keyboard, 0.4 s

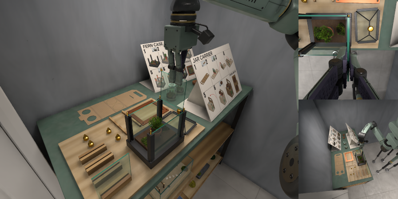R 84 183 416, 0 100 0, 74 0 67, 2. Base. Camera 444, -1 53 85, 100 1 0

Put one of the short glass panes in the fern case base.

> f6 x2
